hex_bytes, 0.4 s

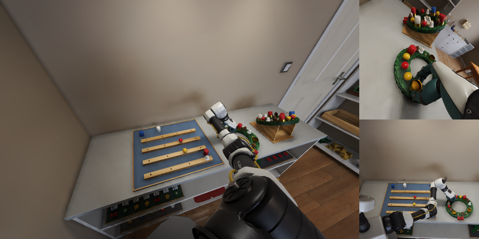R 348 596 614, 0 100 0, 100 0 -7, 28, tips 16 22 124, 24 66 125, 6 66 125, -10 43 56, -22 42 51. Base. Camera 1473, 1 63 78, 100 -2 0

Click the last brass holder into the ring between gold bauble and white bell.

7FB7FB878800800800DD48178D97817EC7857CC7FC7987CB8037FB7FF800800800800800800
